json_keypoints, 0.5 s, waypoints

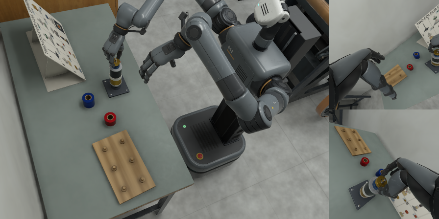R 601 -253 991, -1 1 -100, 86 51 0, 17, tips 16 23 123, 26 70 125, 6 44 65, -13 41 57. L 534 14 1235, 0 0 -100, -100 0 0, 96, tips 17 13 122, 29 -106 123, 6 -107 125, -18 -107 121. Base. Camera 881 560 2058, -31 -40 -86, -90 41 14
{"right": {"points": [601.7, -253.9, 1111.0, 585.1, -262.1, 990.9, 616.9, -243.0, 991.0], "thumb": [15.5, 23.3, 123.3], "index": [25.6, 69.8, 125.1], "middle": [5.6, 44.1, 64.7], "ring": [-13.4, 41.3, 57.5]}, "left": {"points": [534.1, 13.7, 1355.2, 476.0, 13.6, 1235.3, 592.0, 13.7, 1235.2], "thumb": [16.9, 12.6, 122.0], "index": [29.1, -106.0, 123.5], "middle": [5.6, -106.9, 124.6], "ring": [-18.0, -107.0, 121.0]}, "base": [0.0, 0.0, 0.000]}

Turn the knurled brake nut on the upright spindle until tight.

{"right": {"points": [596.6, -256.1, 1109.4, 585.4, -249.1, 989.6, 607.0, -258.2, 989.3], "thumb": [18.1, 38.2, 120.3], "index": [24.6, 52.8, 120.6], "middle": [5.6, 44.1, 63.5], "ring": [-13.2, 41.1, 57.5]}, "left": {"points": [534.0, 13.4, 1354.9, 476.1, 13.4, 1234.9, 592.1, 13.4, 1234.9]}, "base": [-0.1, 0.0, -0.001]}
